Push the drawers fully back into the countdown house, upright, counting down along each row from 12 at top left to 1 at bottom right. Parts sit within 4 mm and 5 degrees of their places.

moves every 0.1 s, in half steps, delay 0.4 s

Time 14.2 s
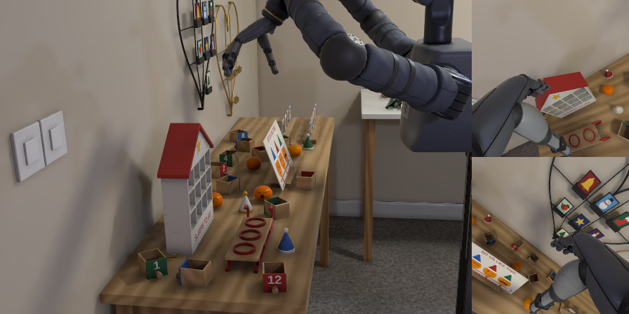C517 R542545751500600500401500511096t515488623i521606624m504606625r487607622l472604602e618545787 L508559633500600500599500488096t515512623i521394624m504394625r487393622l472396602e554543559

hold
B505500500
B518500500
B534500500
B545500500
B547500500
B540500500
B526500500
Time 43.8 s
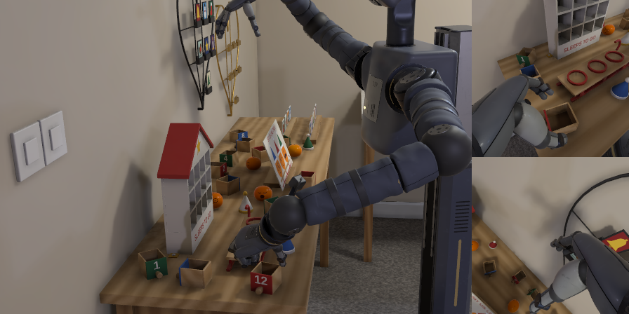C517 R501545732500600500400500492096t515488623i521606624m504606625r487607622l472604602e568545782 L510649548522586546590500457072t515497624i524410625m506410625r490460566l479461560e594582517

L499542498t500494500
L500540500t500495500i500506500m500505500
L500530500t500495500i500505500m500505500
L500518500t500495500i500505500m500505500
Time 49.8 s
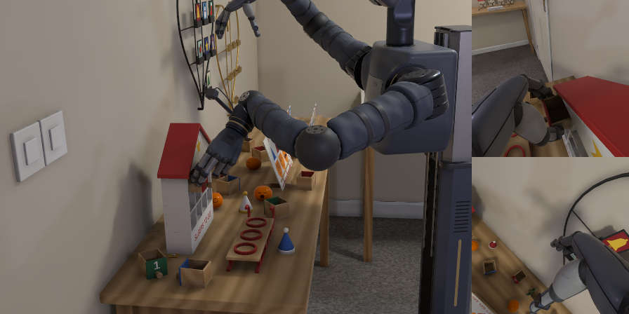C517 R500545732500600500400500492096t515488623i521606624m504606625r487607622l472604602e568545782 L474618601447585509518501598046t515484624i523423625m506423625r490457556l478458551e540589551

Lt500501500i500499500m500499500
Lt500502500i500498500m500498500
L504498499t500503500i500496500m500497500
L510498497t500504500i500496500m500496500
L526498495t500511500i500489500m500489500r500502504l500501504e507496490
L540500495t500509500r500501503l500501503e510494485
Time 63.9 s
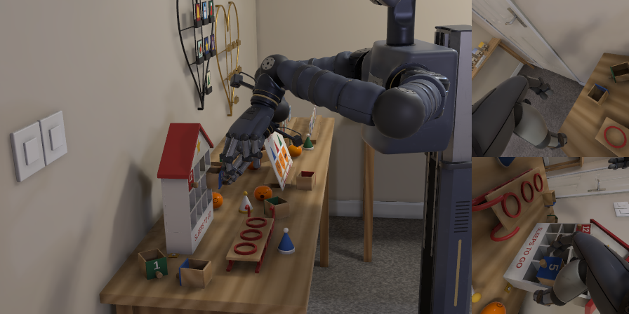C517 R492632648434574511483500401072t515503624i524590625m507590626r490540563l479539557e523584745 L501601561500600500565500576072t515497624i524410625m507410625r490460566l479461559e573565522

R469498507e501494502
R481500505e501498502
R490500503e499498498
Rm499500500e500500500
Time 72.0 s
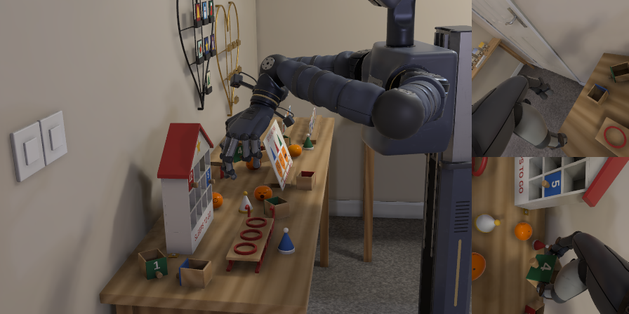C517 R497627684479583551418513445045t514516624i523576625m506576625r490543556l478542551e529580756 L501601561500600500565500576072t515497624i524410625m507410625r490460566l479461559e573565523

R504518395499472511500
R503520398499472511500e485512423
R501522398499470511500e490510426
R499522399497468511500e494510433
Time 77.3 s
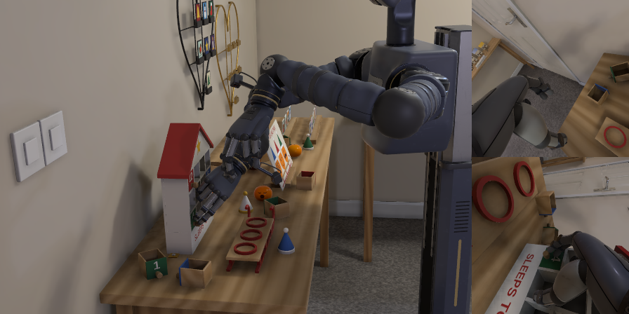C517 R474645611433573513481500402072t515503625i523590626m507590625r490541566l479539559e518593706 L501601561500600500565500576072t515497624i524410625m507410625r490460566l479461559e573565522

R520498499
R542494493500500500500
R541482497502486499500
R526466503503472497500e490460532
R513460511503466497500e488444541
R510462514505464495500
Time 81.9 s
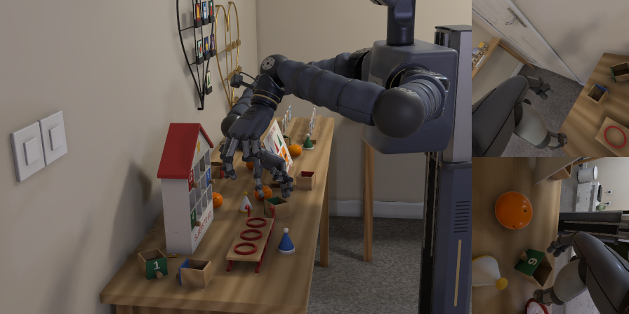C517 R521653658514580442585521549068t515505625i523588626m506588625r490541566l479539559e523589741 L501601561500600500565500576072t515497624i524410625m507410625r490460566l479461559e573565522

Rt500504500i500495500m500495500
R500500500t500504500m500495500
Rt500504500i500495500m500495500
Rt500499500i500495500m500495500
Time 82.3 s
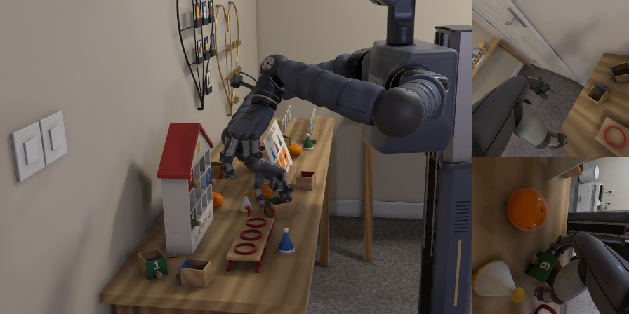C517 R521659658514580442585521549059t515509625i523584626m506583625r490541566l479539559e523593740 L501601561500600500565500576072t515497624i524410625m507410625r490460566l479461559e573565522

Rt499500500i500499500m500499500
Rt500508499i500498499m500498499r500500499
Rt501516498i500496499m500496498r500500497l501500498
Rt501520497i500493499m500492498
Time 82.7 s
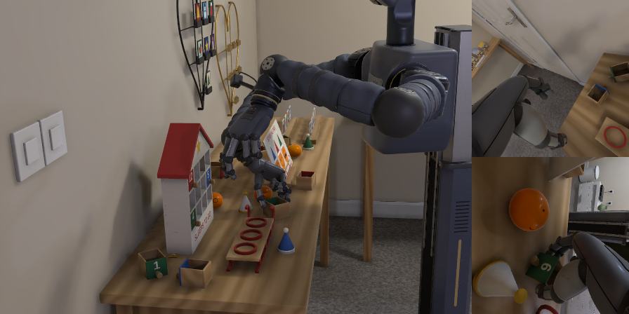C517 R521660658514580442585521549050t515513625i523578626m506576626r490541566l479539559e523593740 L501601561500600500565500576072t515497624i524410625m507410625r490460566l479461559e573565522

Rt501517498i499492499r500500497l501500497
Rt501518498i499490499m500490498r500500497l501500497
hold
Rr500500497l500500498
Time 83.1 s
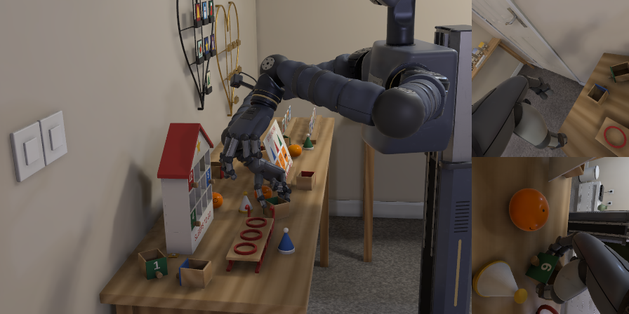C517 R521660658514580442585521549047t515514624i524578625m506576625r490541564l479539558e523593740 L501601561500600500565500576072t515497624i524410625m507410625r490460566l479461559e573565522

Rt501518497r500500497l500500498
hold
R502498499r500501497l500501498
R504482499500504500500e498484507
R508464498500510500500
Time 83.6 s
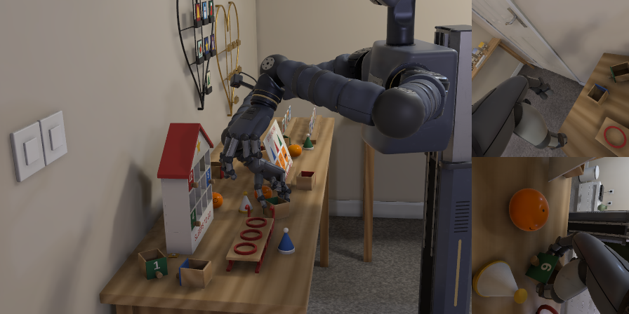C517 R521660658514580442585521549047t515515625i524577625m506575625r490540560l479539555e523593740 L501601561500600500565500576072t515497624i524410625m507410625r490460566l479461559e573565522

R515452496500522500500
R523448492498532501500r499501499l500501499
R526452489498536501500
R527458486498538501500
R529462484498538501500e512476530
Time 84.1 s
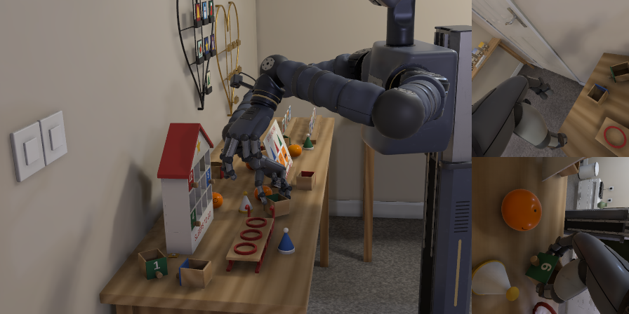C517 R522656658512580441587521546046t515515624i524577625m506576626r490541557l479540552e523590742 L501601561500600500565500576072t515497624i524410625m507410625r490460566l479461559e573565522

R528462482498538501500t502518497r500501499l500501499
R525464478501538502500
R523464477501538502500
R522466475501538502500
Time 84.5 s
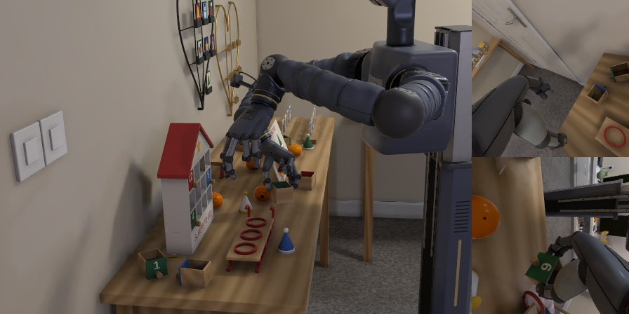C517 R526646655495580440595522521046t515515624i524577625m506576626r490542556l478541551e526587750 L501601561500600500565500576072t515497624i524410625m507410625r490460566l479461559e573565522

R518468476501538502500
R513468473500538500500
R507470473500538500500e489468482
R501474473501538502500e485464477
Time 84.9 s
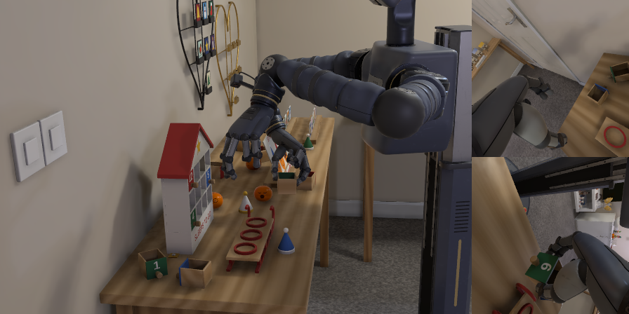C517 R531639652479579443597523496046t516515625i524577625m506575626r490543556l478542551e528581753 L501601561500600500565500576072t515497624i524410625m507410625r490460566l479461559e573565522

R496476472499538502500e486472473
R493480473498540501500e487482475
R486482473498540501500e485484469
R480484472498538501500
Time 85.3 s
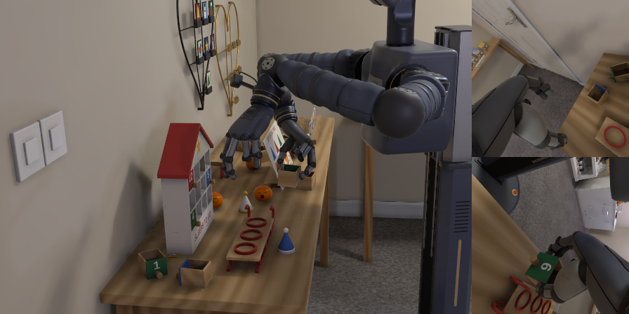C517 R533631646461579453591525466046t516515625i524577625m506575626r490543555l478542551e526575751 L501601561500600500565500576072t515497624i524410625m507410625r490460566l479461559e573565522

R474488474496538501500
R468492476496538501500
R462496475496538501500
R458500476496538501500
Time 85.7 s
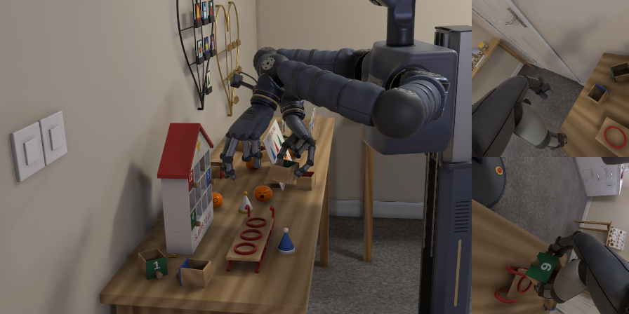C517 R531627640448578466576526441046t516515625i524577625m506575626r490543555l478542551e523570745 L501601561500600500565500576072t515497624i524410625m507410625r490460566l479461559e573565522

R456502477495538504500
R453504480495538504500
R449508481497538503500
R445512482497538505500
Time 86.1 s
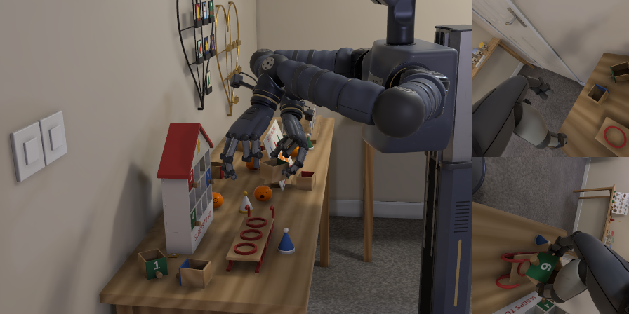C517 R525625635440577479559525423046t516515625i524577625m506575626r490543555l478542551e520571738 L501601561500600500565500576072t515497624i524410625m507410625r490460566l479461559e573565522

R444514484497538505500
R444514486497538505500
R445516488497538505500e494512462
R445516490497538505500
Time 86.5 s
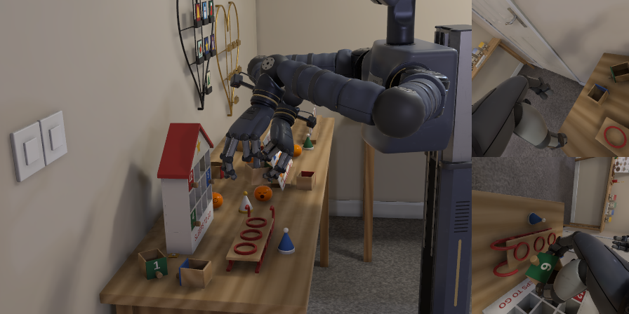C517 R513626631435576497531523408046t516515625i524577625m506575626r490543555l478542551e517575731 L501601561500600500565500576072t515497624i524410625m507410625r490460566l479461559e573565522

R444516493499536504500
R447512496501528502500
R456508500501518502500t500518497m500490497
R476504503
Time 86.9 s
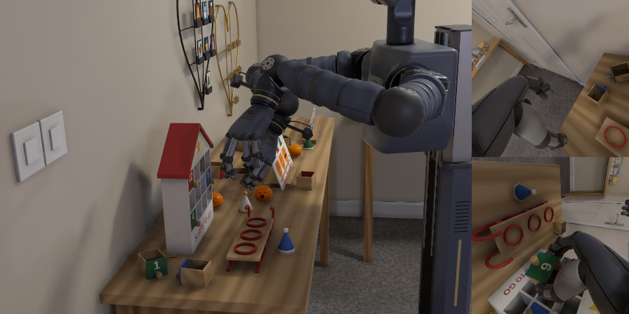C517 R501629628434574515502521402046t516515625i524577625m506575626r490543555l478542551e516579722 L501601561500600500565500576072t515497624i524410625m507410625r490460566l479461559e573565522

R492502502
hold
hold
R496500499497500503500
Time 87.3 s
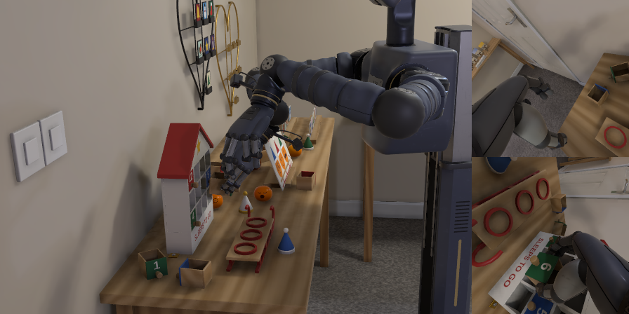C517 R489632628438573529480521404046t516515625i524577625m506575626r490543555l478542551e516582716 L501601561500600500565500576072t515497624i524410625m507410625r490460566l479461559e573565522

R488502501495500504500
R483506505
R478506504498500499500
R478500504497500490500
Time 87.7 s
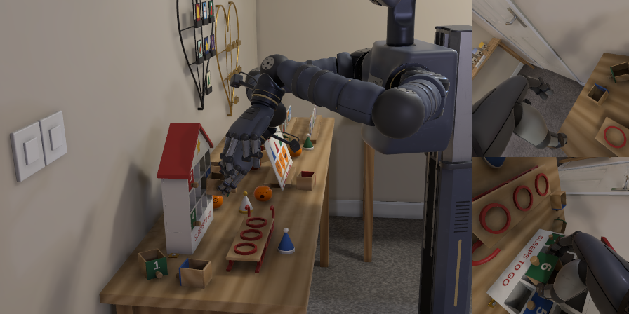C517 R488632628437572529480521404046t516515624i524577625m506575625r490543555l478542551e516582716 L501601561500600500565500576072t515497624i524410625m507410625r490460566l479461559e573565522

R476492504496500487500
R476490504496500487500
R478492504499500488500
hold
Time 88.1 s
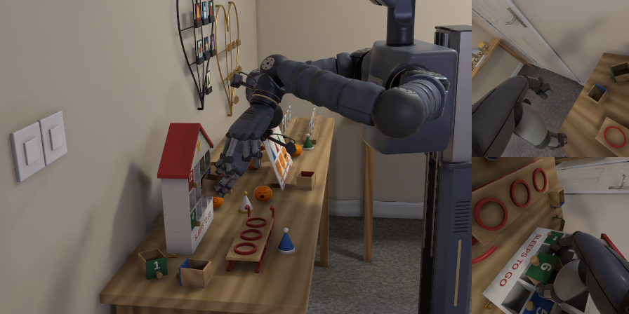C517 R485633628437573527480518404046t515515624i524577625m506575625r490543555l478542551e516583718 L501601561500600500565500576072t515497624i524410625m507410625r490460566l479461559e573565522

R496498501499500498500
hold
hold
Rt501514498i500493499m499493498
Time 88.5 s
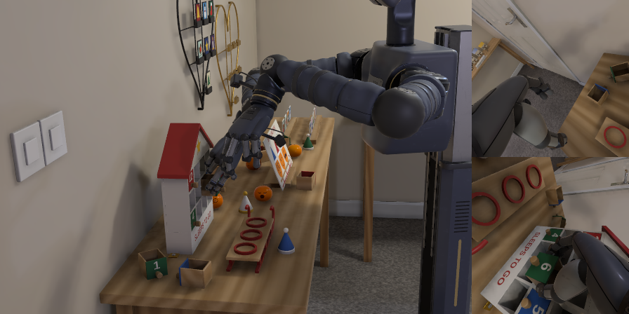C517 R480632629444579526481518403046t515515624i524577625m506575625r490543555l478542551e516582719 L501601561500600500565500576072t515497624i524410625m507410625r490460566l479461559e573565522

R500500500t500505500i500498500m500497500
Rt500499500i500501500m500501500
R502500499t500498500i500502500m500502500
R504500499t500497500i500503500m500503500
R510500499t500496500i500504500m500504500
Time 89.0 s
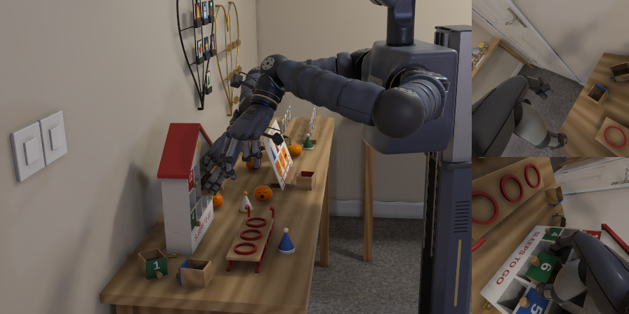C517 R479632629445580525482518403047t515515624i524577625m506575625r490543555l478542551e516582719 L501601561500600500565500576072t515497624i524410625m507410625r490460566l479461559e573565522

R528500496501500504500t500489500i500511500m500513500r500499504l500499504
R545500496502500508500t500492500l500499503e499496496
R549498505501500510500r500498507l501498506
R542494517501500512500r500499503l501499502
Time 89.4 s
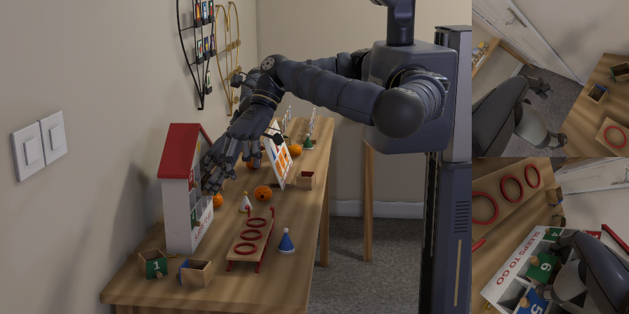C517 R479632629445580526481518403051t515512625i524579626m506577626r490543555l478542551e516582719 L501601561500600500565500576072t515497624i524410625m507410625r490460566l479461559e573565522

R525496530503500510500l501498503
R504496538503500510500r500500502l501499503
R482498534502500508500r500501503l500500504
R466498526l500500502
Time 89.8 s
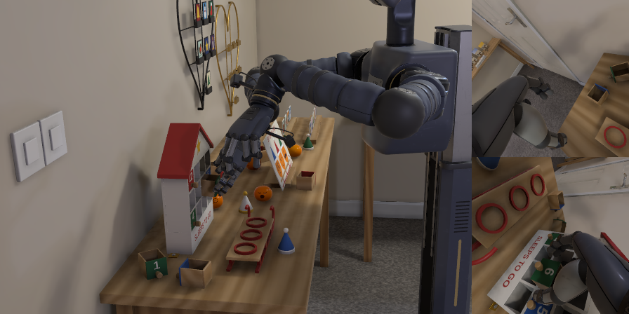C517 R487631629441577526481518404071t515503625i524590626m506590626r490541560l478540554e516581719 L501601561500600500565500576072t515497624i524410625m507410625r490460566l479461559e573565522

R457498516r500500502l500500501
R455498510
R466498505501500502500
R478498504r500499501
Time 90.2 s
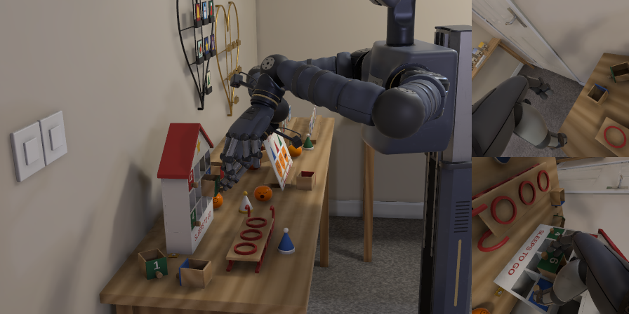C517 R490631635436572527480518404072t515503625i524590626m506590626r490541563l479539558e517581725 L501601561500600500565500576072t515497624i524410625m507410625r490460566l479461559e573565522

hold
hold
Rm499500500
hold
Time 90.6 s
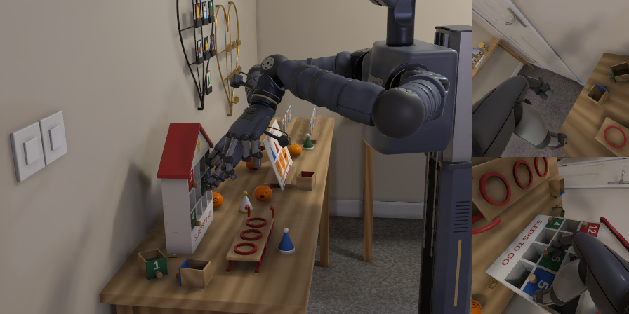C517 R480630639435571527479518404072t515503625i524590626m506591626r490541565l478539559e517581728 L501601561500600500565500576072t515497624i524410625m507410625r490460566l479461559e573565522

R501500502
R522498498i499500500e498494494
R548498493e497494490
R575498494500498500500
R592500502501494498500
R582502511501482496500i501500500
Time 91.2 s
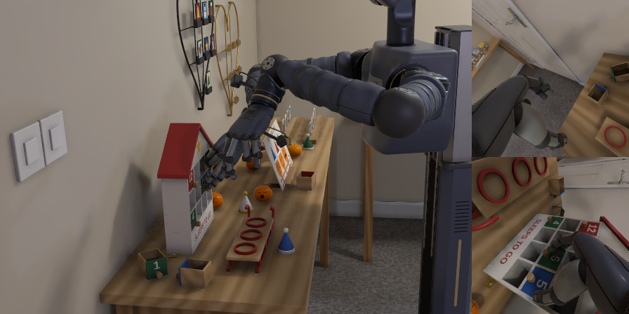C517 R480630639435571527480518404072t515503625i524590626m507590625r490540566l478539559e517581728 L501601561500600500565500576072t515497624i524410625m507410625r490460566l479461559e573565522

R561502518502470493500
R548502524506464490500
R542502526507464490500
R539504529509466489500
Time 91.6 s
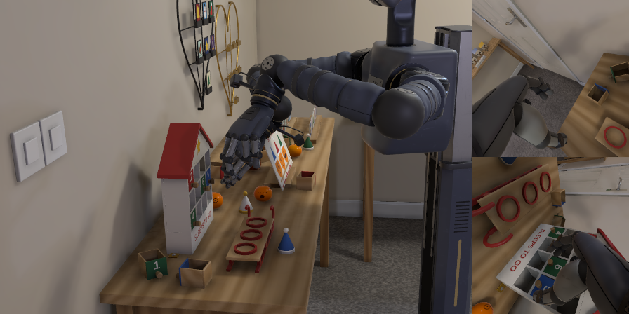C517 R494630638435571526482518403072t515503625i523590625m506590625r490540566l478539559e517581727 L501601561500600500565500576072t515497624i524410625m507410625r490460566l479461559e573565522

R538504533509466489500e517470545
R539506537509464489500
R538506541510464491500
R538508548509466493500
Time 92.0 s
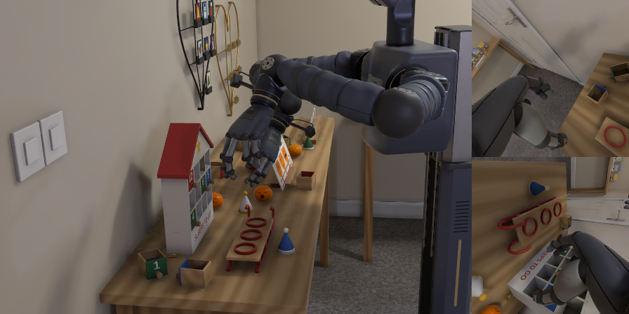C517 R506630642434575512507522403072t515503625i524590626m506590625r490540566l479539559e520579737 L501601561500600500565500576072t515497624i524410625m507410625r490460566l479461559e573565522

R537508552505464495500
R538510556503464495500
R536510561501464498500
R534510563498462499500
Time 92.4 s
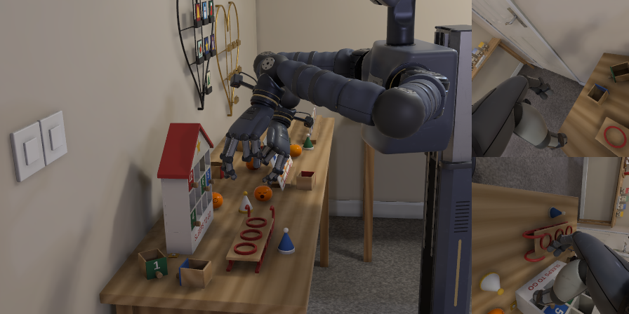C517 R515632650438579501534528410072t515503625i524590626m506590625r490540566l479539559e524573747 L501601561500600500565500576072t515497624i524410625m507410625r490460566l479461559e573565522

R535510565495462497500
R533512568493464498500
R532512570493464498500
R532512570495464497500
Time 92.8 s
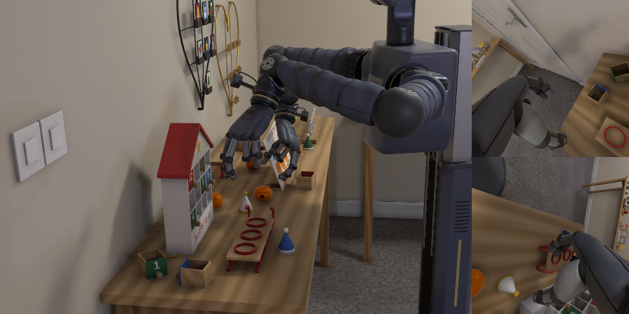C517 R523634661442580486558529424072t515503625i524590626m506590625r490540566l479539559e533570762 L501601561500600500565500576072t515497624i524410625m507410625r490460566l479461559e573565522

R532512570495462497500
R533514574497462497500
R535514580499464498500
R541516586502476499500
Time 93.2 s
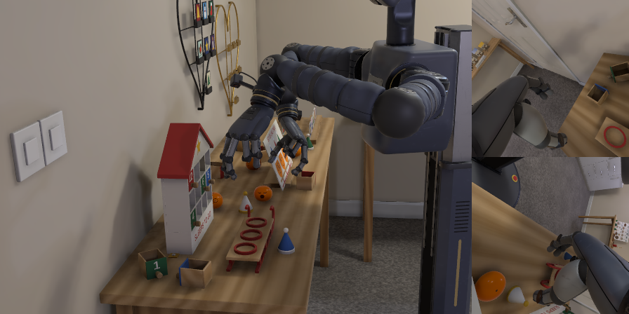C517 R531636675450580467577524441072t515503625i524590626m506590625r490540566l479539559e550571778 L501601561500600500565500576072t515497624i524410625m507410625r490460566l479461559e573565522

R546522591
R551528594502496499500
R549532588
R537536565e575500502
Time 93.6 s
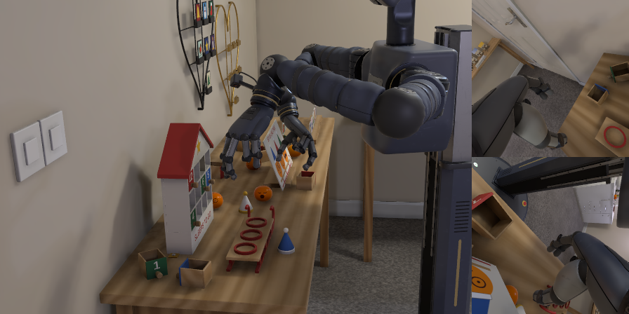C517 R539639691462579452591521463072t515503625i524590626m506590625r490540566l479539559e568574787 L501601561500600500565500576072t515497624i524410625m507410625r490460566l479461559e573565522

R523536539e537504498
R509524518e512502499
Re499500498
R500502500502500499500
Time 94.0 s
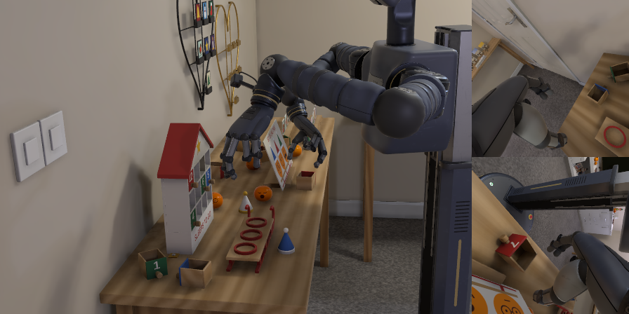C517 R548643708464579450592521467072t515503625i524590626m506590625r490540566l479539559e593574793 L501601561500600500565500576072t515497624i524410625m507410625r490460566l479461559e573565522

hold
R500502500t500503500i500496500m500496500
R498516501t500504500m500495500
R498532501i500496500m500495500
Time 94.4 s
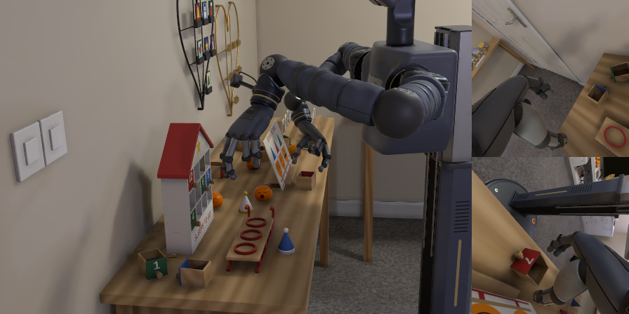C517 R552649716465580451592521468072t515503625i524590626m506590625r490540566l479539559e599574793 L501601561500600500565500576072t515497624i524410625m507410625r490460566l479461559e573565522

R500540500t500504500i500495500m500495500
R500540500t500504500m500495500
R500530500i500495500m500495500
R500518500t500504500i500495500m500495500
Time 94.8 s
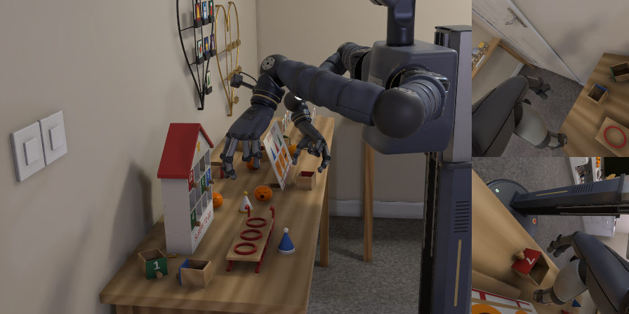C517 R552650716465580451592521468069t515504625i524589626m506589626r490540566l479539559e597574793 L501601561500600500565500576072t515497624i524410625m507410625r490460566l479461559e573565522

R500508500t500504500i500495500m500495500
Rt500504500i500495500m500495500
Rt500504500i500495500m500495500
Rt500499500i499500500m500495500
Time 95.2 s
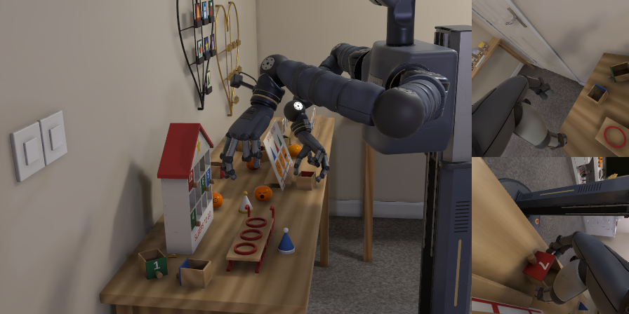C517 R552659716465580451592521468058t515509625i524583626m506582626r490540566l479539559e592575792 L501601561500600500565500576072t515497624i524410625m507410625r490460566l479461559e573565522

Rt500501500i500499500m500499500
Rt500508499i499496499m500497499r500500499l500501499
Rt500516498i499493499m500495498r500500497l501500497
Rt501519497i499491498m500492497
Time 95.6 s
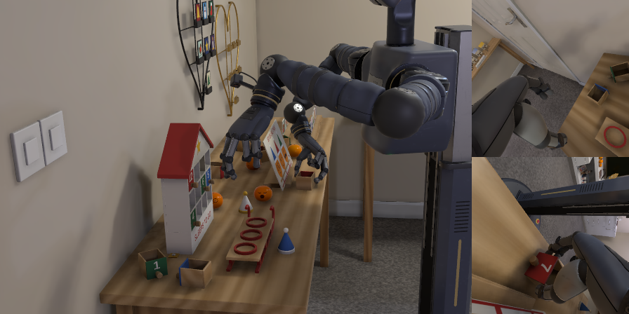C517 R552660716465580451592521468050t515512625i524578626m506577626r490540566l479539559e592575792 L501601561500600500565500576072t515497624i524410625m507410625r490460566l479461559e573565522

R500498500r500500497l501501497
R498484494t501518498i500490499m500490498r500500497l501501497
R492466486m500490498
R478448465i499490499r500500497l500500498
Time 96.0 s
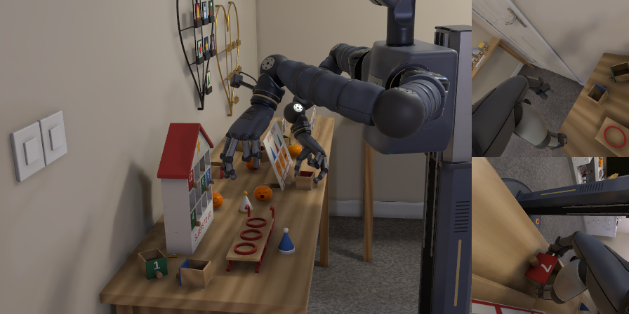C517 R552660716465580451592521468048t515512624i524577625m506575626r490540566l478539559e592575792 L501601561500600500565500576072t515497624i524410625m507410625r490460566l479461559e573565522

R464440444r500500497l500500498
R456444431
R452450426500504500500t501519497r500501498l500501498
R453458422498512501500e409490478
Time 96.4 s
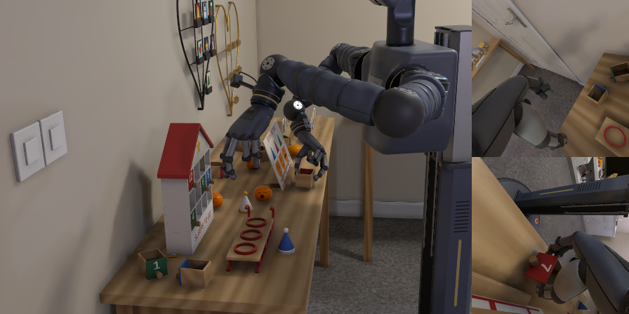C517 R551656714465580451592521468046t515514624i524576625m506575626r490540561l479540555e592574792 L501601561500600500565500576072t515497624i524410625m507410625r490460566l479461559e573565522

R455466419496522501500e414484474
R455472421494528502500r499501499l500501499
R458478422494532500500
R455482421492534502500
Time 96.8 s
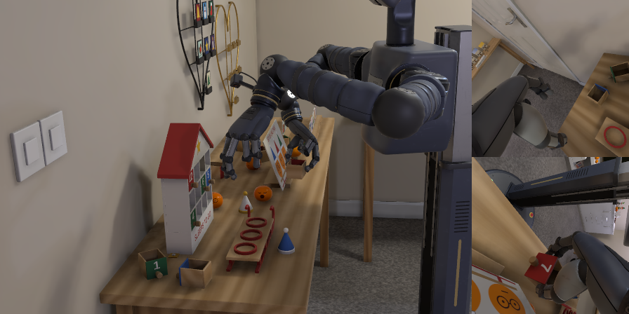C517 R542644700464580452592521467046t515514624i524576625m506574626r490540558l479540553e577575790 L501601561500600500565500576072t515497624i524410625m507410625r490460566l479461559e573565522

R455484419492532502500r500501499
R457486419492532502500
R457488419492532502500
R457490419493532504500
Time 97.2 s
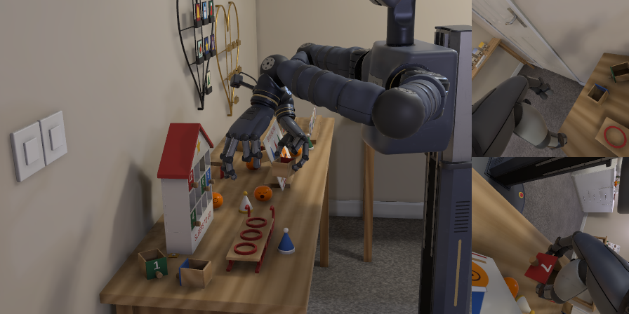C517 R533638685457579457585520452046t515514624i524576625m506574626r490541557l478541551e559572783 L501601561500600500565500576072t515497624i524410625m507410625r490460566l479461559e573565522

R456494417493532504500
R458496416493532504500
R456494417495534504500
R456496417497534505500
